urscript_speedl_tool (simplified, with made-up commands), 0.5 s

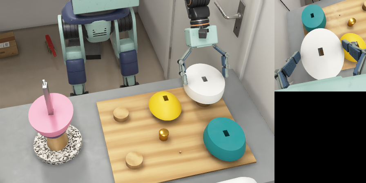R 238 934 975, 13 82 -55, -97 0 -23, 134. Base. Camera 1065, 0 71 70, 100 0 0

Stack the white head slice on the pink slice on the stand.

speedl(in_tool([0.100, 0.185, -0.101, -0.02, -0.01, 0.04]), a=5)
rq_move(23)
set_base([0.000, 0.000, 0.000])
